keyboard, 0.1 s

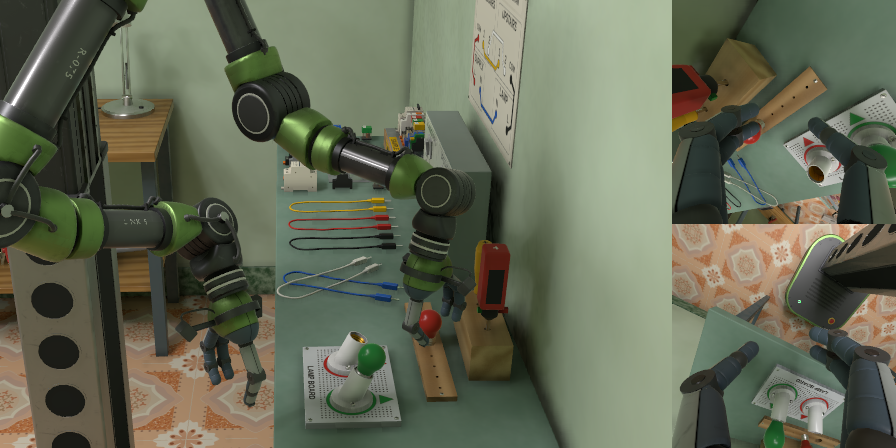R -137 791 1145, 0 100 0, -62 0 79, 56, tips 0 -37 145, 12 36 146, -12 36 147. L 175 785 1311, 21 95 23, -67 31 -68, 54, tips 0 36 145, 12 -35 147, -12 -35 146. Base. Camera 906, 1 42 91, 100 -1 0

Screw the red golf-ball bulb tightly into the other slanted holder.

R> s1 B 0 2 0.0
